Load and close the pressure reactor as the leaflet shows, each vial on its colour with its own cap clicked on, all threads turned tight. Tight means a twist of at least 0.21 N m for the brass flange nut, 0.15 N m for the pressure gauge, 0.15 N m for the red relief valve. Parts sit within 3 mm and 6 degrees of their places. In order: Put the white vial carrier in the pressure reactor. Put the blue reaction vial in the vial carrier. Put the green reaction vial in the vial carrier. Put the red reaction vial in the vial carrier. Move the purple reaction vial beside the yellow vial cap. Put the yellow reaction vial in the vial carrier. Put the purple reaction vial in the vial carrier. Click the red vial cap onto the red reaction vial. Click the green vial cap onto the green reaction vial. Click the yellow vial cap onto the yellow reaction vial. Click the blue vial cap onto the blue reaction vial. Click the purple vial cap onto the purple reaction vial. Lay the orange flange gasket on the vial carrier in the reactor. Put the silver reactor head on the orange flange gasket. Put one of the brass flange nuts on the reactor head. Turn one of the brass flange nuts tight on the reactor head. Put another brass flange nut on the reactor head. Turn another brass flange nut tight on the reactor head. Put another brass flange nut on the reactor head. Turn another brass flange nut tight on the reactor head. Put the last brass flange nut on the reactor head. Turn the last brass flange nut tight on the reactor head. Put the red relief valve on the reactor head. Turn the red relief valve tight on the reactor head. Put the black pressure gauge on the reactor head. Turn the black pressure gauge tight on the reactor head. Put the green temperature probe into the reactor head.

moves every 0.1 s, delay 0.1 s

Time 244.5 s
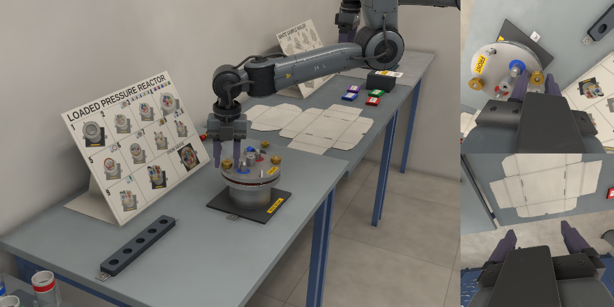C527 R600611672500600500546500589094e683560640 L500650530500600500400500494036e587575539

L500500500500444500500
L500500499500444500500
L500500500500444500500e496501505
L500500500500444500500
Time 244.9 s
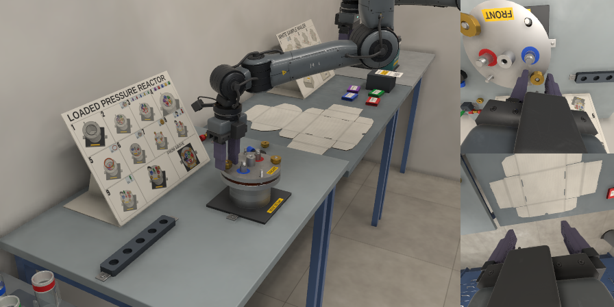C527 R600611672500600500547500589094e683560640 L499649530499600501440500420036e586575545

L500500499499444500500
L500500500500445500500
L500500500500447500464
L500500500500461499500
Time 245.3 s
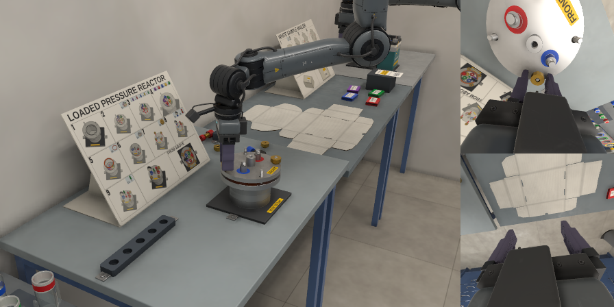C527 R600611672500600500546500589094e683560640 L499649530499600500512500401036e582575549

L500500500500477499500
L500500499499490500500
hold
hold
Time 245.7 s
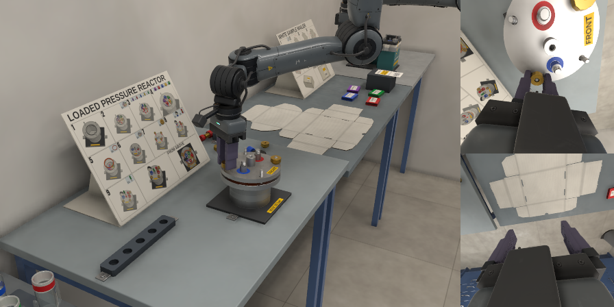C527 R601611672500600500546500589094e683560640 L500649529500600499551500414027e579575552

hold
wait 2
L499500501500515500500
L499501501500531500500
L499501501500543500500
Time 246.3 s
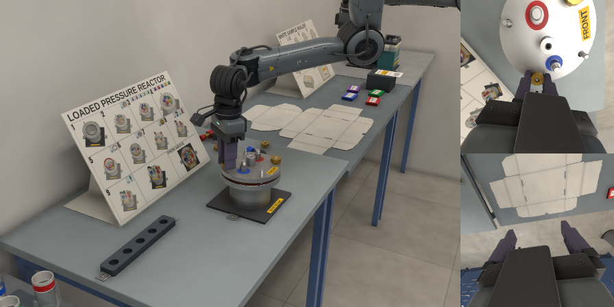C527 R601611672500600500546500589094e683560640 L500649529500600500537500407027e579575551

L499501501500552500500
L499501501500556500500
L499501501500557500500
L499501501499557500500
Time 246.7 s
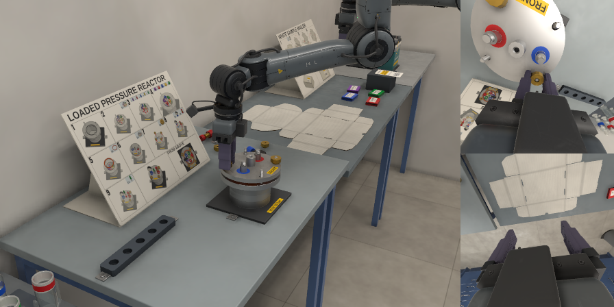C527 R601612672500600500546500589094e683560640 L500649529499600500461500408027e584576547

L499501501499558500500
L499501502499558500500
L499501502499557500500e504499486
L499501502500557500500
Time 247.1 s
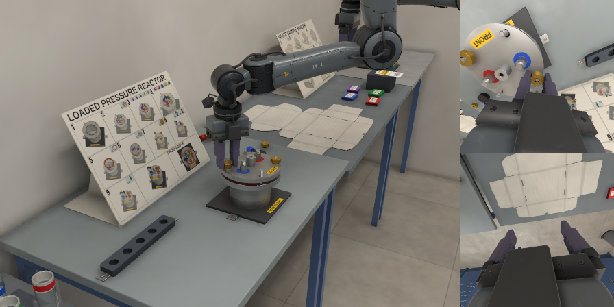C527 R601611672500600500546500589094e683560640 L500649529500600500404500471027e587576542

L500501501500557500500
L500501501500557500500
L499501501500556500500
L499501502500556500500e493500483
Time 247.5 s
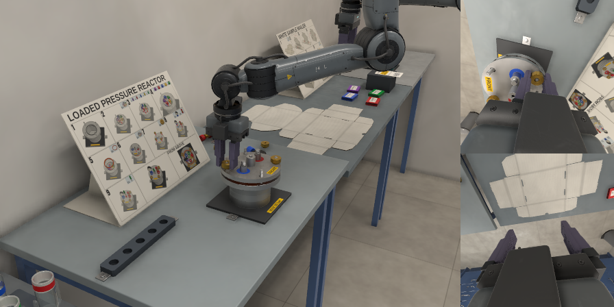C527 R600611672500600500546500589094e683560640 L500649529500600500411500545027e587575537

L499501502500557500500
L499501501500557500500
L499501501499556500500
L499501502499556500500
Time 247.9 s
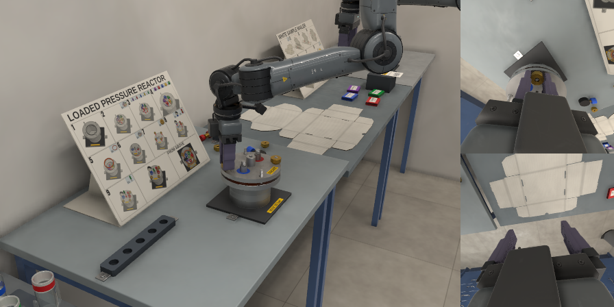C527 R601611672500600500546500589094e683560640 L500650529500600500488500599026e584575531

L499501502500556500500
L499501502500556500500
L499501502500556500500
L499501502500557500500
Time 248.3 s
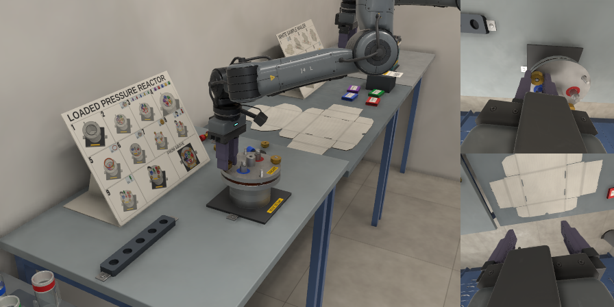C527 R601611672500600500546500589094e683560640 L500650529500600500568500574026e578574519

L499501502500556501500
L500501502500556501500
L500501502500556500500
L500501502500556500500
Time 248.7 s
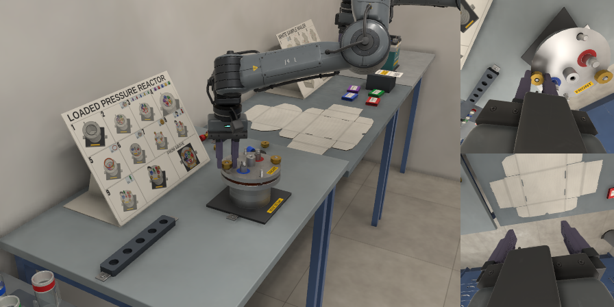C527 R600612672500600500546500589094e683560640 L499650529500600500600500495026e569567502

L500501502500556500500e481483476
L500501502500556500500
L500501502500556500500
L500501502500556500500e481482484
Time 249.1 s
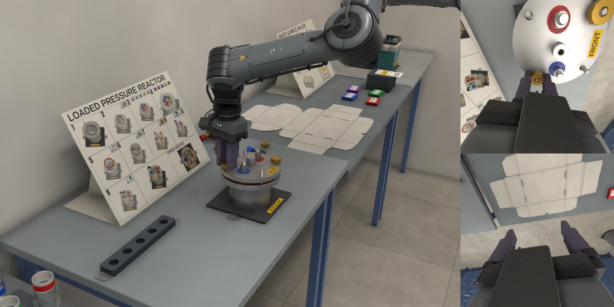C527 R600612672500600500547500589094e683560640 L499650529500600500561500421026e560559490

L500501502500556500500
L500501502500556500500
L500501502500556500500e482485491
L501501502500556500500
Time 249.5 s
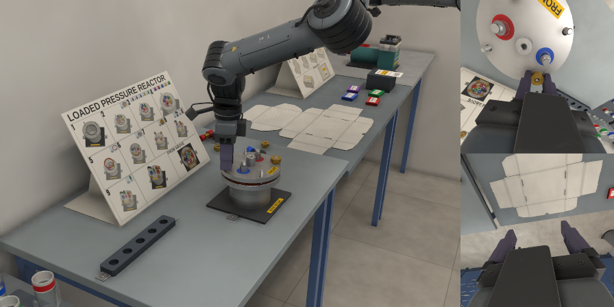C527 R600612672500600500546500589094e683560640 L499650529500600500490500401026e551550483

L501501501500556500500
L501501501500556500500e485487497
L500501501499556500500
L500501501499557500500
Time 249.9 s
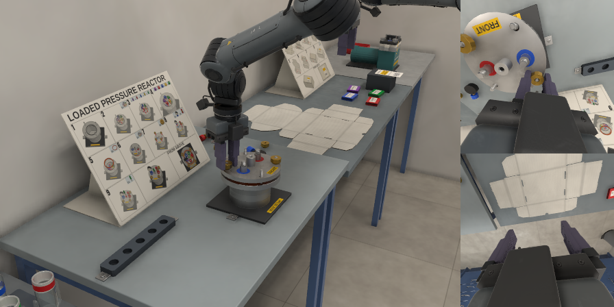C527 R600611672500600500546500589094e683560640 L499650529499600500412500452026e544544480

L501501501500554500510
L501501501500539500500
L501501501500523500500
L500501501500511500500
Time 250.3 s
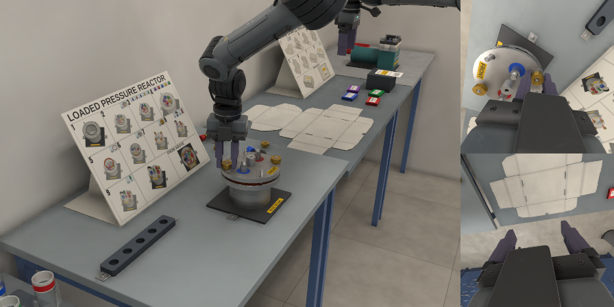C527 R600611672500600500546500589094e683560640 L499650529499600500401499515026e538539480

hold
hold
hold
hold
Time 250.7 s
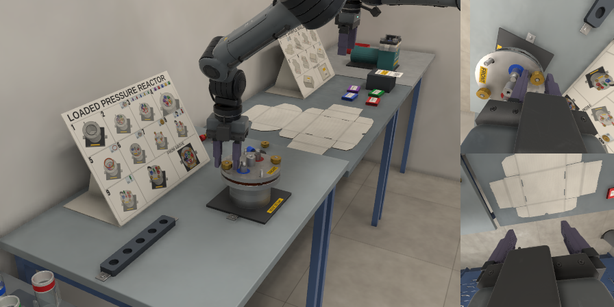C527 R601611672500600500546500589094e683560640 L500650530500600500403500525036e537538480

hold
L500500500500485500500e506506501
L500500500500469500500
L501500500500457500500
L500500500500448500500
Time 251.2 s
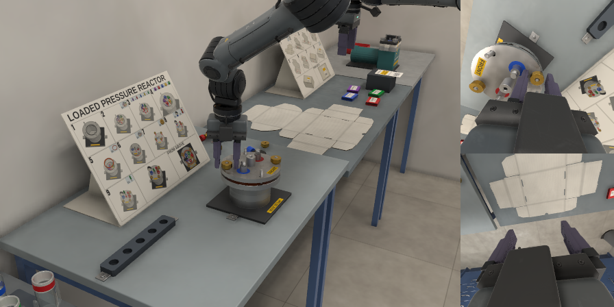C527 R601611672500600500547500589094e683560640 L500650530500600500400500502036e540540480

L500500500500444500500e515514503
L500500501500443500500
L500500500500443500500
L499500500500443500500e518516507
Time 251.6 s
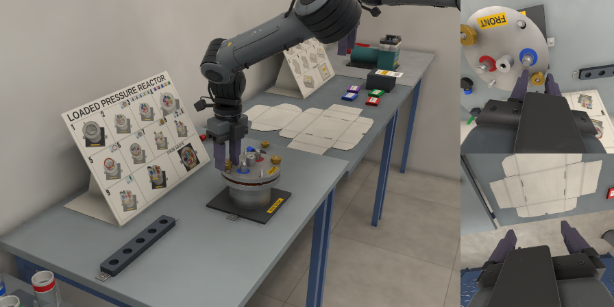C527 R601611672500600500547500589094e683560640 L500650530500600500432500427036e545546481

L500500500500443500500
L501501500500444500500
L499500500500443500500e520518513
L499500500500443500500
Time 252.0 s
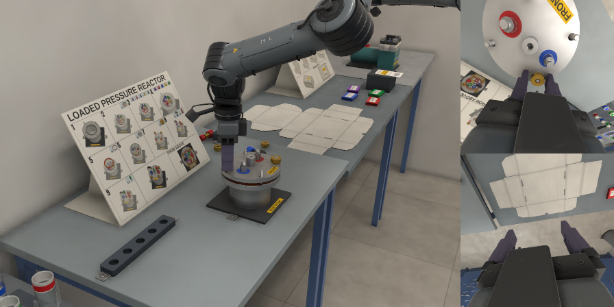C527 R601611672500600500546500589094e683560640 L500650530500600500502500400036e553552485

L501501501500443500500
L500500500499444500500e521519520
L500500500499444500500
L500500501500443500500e521519526
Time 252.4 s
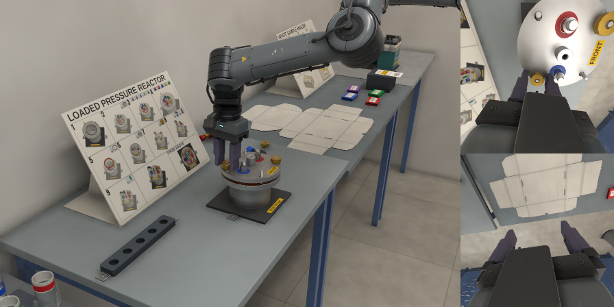C527 R600611672500600500546500589094e683560640 L499650530500600500584500446036e562561492

L499500500500443500500
L500501500500444500500e520517531
L499500500500444501500
L500500500500444500500
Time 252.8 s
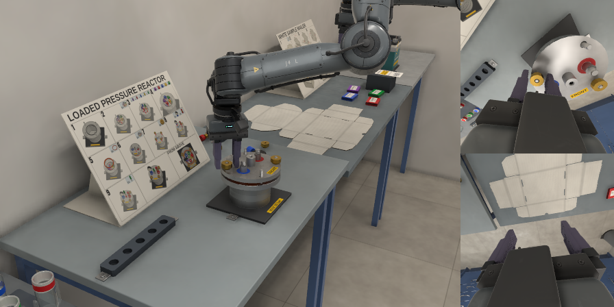C527 R600611672500600500546500589094e683560640 L499650530500600500595500531036e571569505

L500500500500443500500
L499500501500443500500
L500500501500444500500
L500500500499444500500
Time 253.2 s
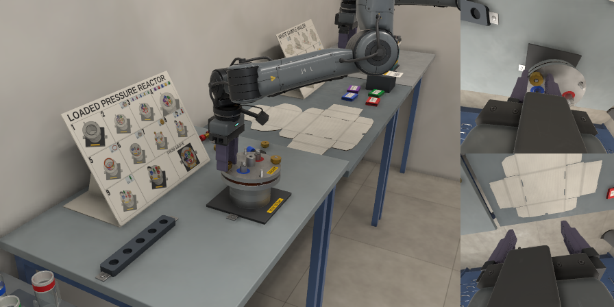C527 R601611672500600500546500589094e683560640 L499650530500600501537499593036e579574521

L500499499499444500500
L499499500500444501500
L499500500500444501500
L500500499500444500500
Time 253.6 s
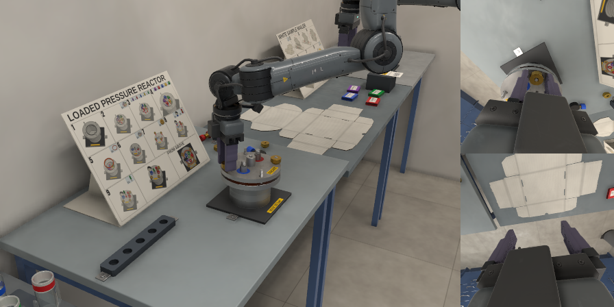C527 R600611672500600500546500589094e683560640 L500650530500600500452500588036e585575533

L499500500500444500500
L499500500499444501500
L500500500499444500500
L500500500500444500500
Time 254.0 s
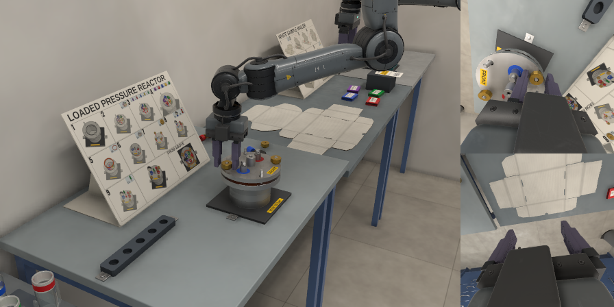C527 R600611672500600500546500589094e683560640 L499650530500600500402500519036e587575539

L499500500500444501500
L500500500500443500500
L501500499500443500500e496500506
L500500500500444500500
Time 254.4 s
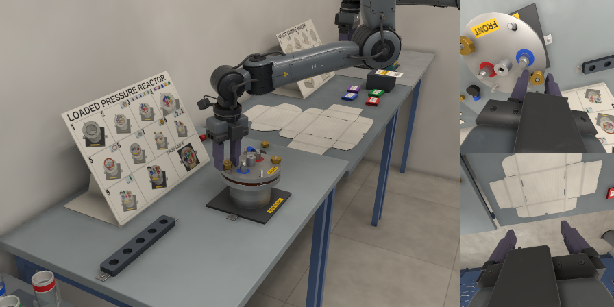C527 R601611672500600500546500589094e683560640 L500650530500600500422500437036e586575544

L500500499500444500500
L499500500500444500500
L500500500500443500500
L501500500500446500464e488500511
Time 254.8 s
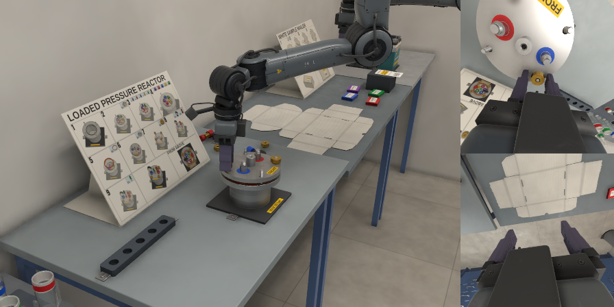C527 R600611672500600500546500589094e683560640 L499650530499600501499500400036e583575549

L500500500499461499500
L500500499499478499500e490499506
L499500499500490500500
hold
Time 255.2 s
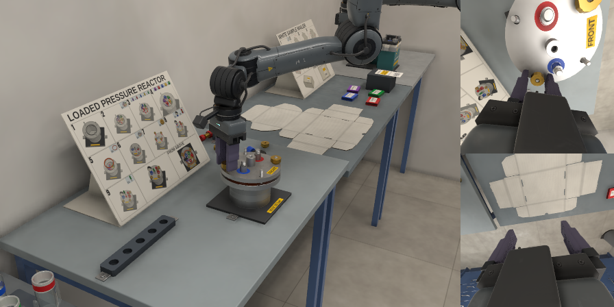C527 R601611672500600500546500589094e683560640 L499650530500600500556500417036e578575553

hold
L500500501
hold
hold
L500500501500514500500
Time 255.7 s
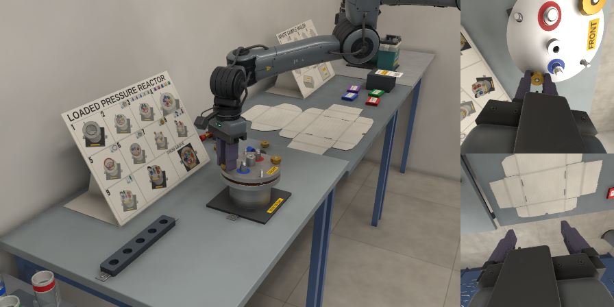C527 R600611672500600500546500589094e683560640 L500650529500600500558500419027e577575554

L500500501500530500500
L500500501500542500500
L500500501500551500500
L500500501500554500500
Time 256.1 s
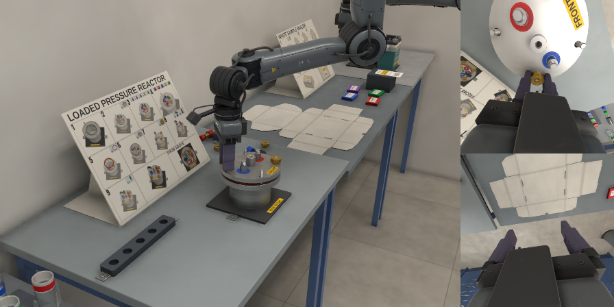C527 R601611672500600500546500589094e683560640 L500650529500600500512500401027e581575551

L500500501500555500500
L500500501499555500500
L500500501499554500500
L500500501499554500500
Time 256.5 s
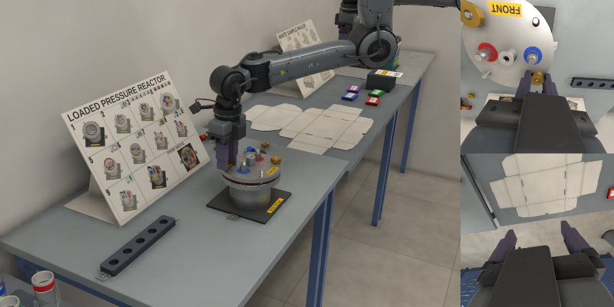C527 R600611672500600500546500589094e683560640 L500650529500600500433500425027e585575545

L500500501500555500500
L500500501500555500500
L500500501500554500500e501500486
L500500501500554500500
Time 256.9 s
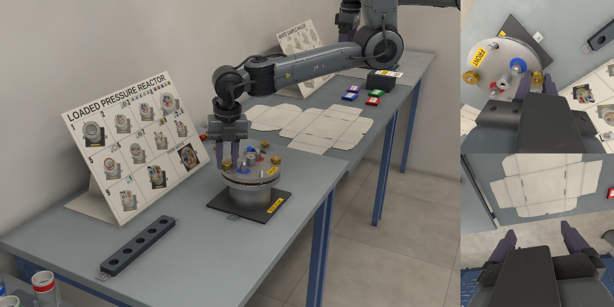C527 R600611672500600500546500589094e683560640 L500650529500600500400500501027e587575541

L499500501499555500500
L499500501499555500500
L499500501500554500500
L499500501500554500500
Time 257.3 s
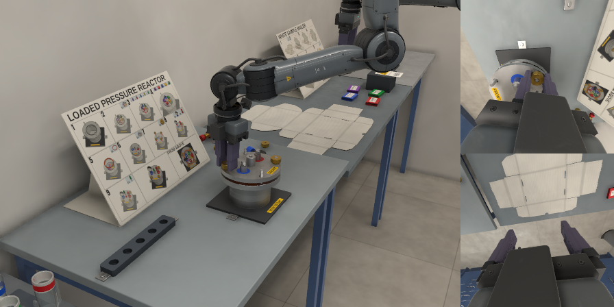C527 R601611672500600500546500589094e683560640 L500650529500600500427500568026e586575535

L499500501499555500500
L499500501499555500500
L499500502499554500500
L499500502499554500500
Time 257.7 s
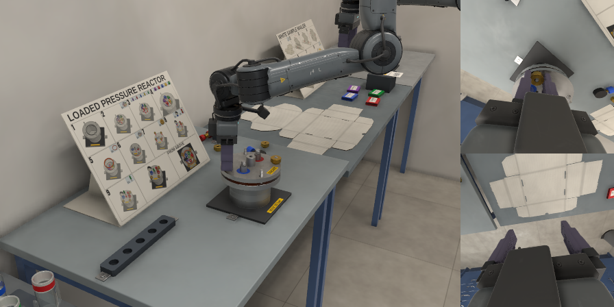C527 R601611672500600500546500589094e683560640 L500650529500600500513500599026e582575528

L499500502500555500500e483493464
L499500502500555500500
L499500502500555500500
L499500502500555500500
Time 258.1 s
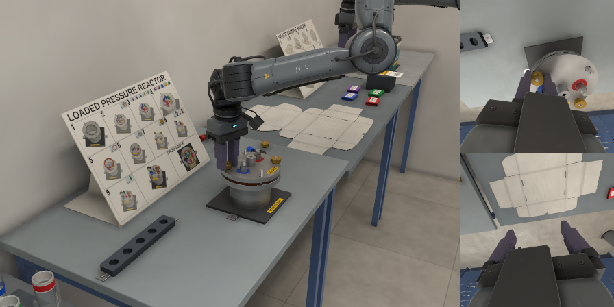C527 R600611672500600500546500589094e683560640 L500650529500600500576500565026e575572513

L500500502500555500500
L500500502500554500500e482484471
L500501502500554500500
L500501502500555500500
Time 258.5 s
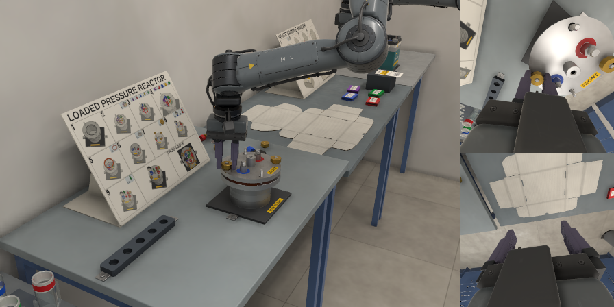C527 R600612672500600500547500589094e683560640 L499650529500600500597500475026e567565498

L500501502500555500500e481483480
L500501502500554500500
L500501502500554500500
L501501502500555500500e480483487
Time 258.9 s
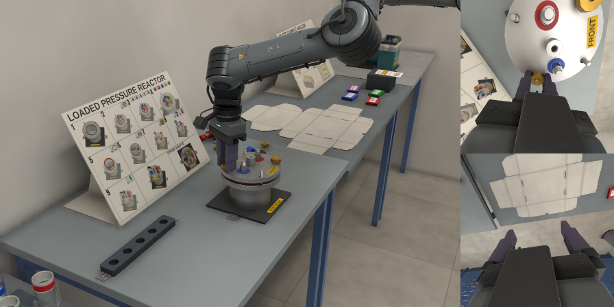C527 R600612672500600500546500589094e683560640 L499650529499600500555500416026e558557488

L501501502500555500500
L501501502500555500500
L501501502499555499500e483486494
L501501501499555500500
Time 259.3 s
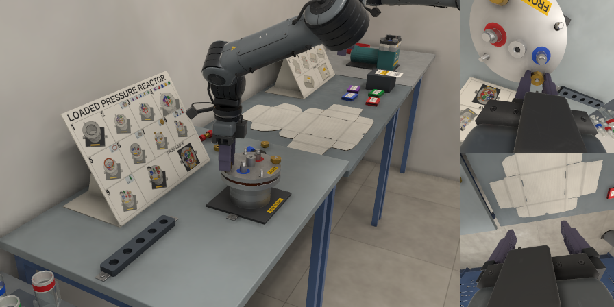C527 R600612672500600500546500589094e683560640 L499650529499600500464500407026e549549482

L501501501500555500500
L501501501500555500500
L501501501500552500500e488491499
L501501501500539500500
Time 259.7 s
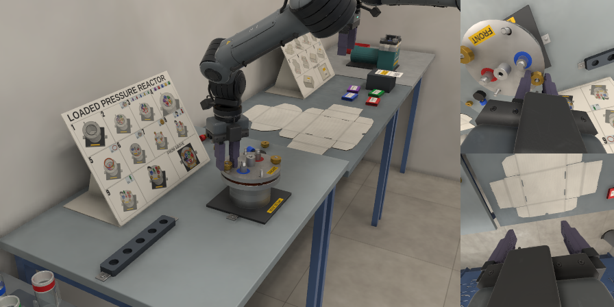C527 R600611672500600500546500589094e683560640 L499650529499600500407499465026e542542480

L501501501500524500500
L501500501499512500500
hold
hold
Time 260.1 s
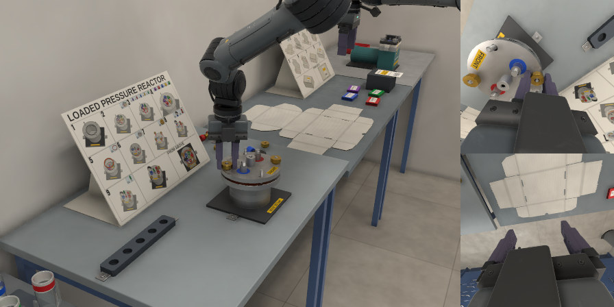C527 R600611672500600500547500589094e683560640 L499650530499600500400499494027e540540480

L501500501501510499500
L501500501500519499510
L501500500500518500509
L500500500500513500500
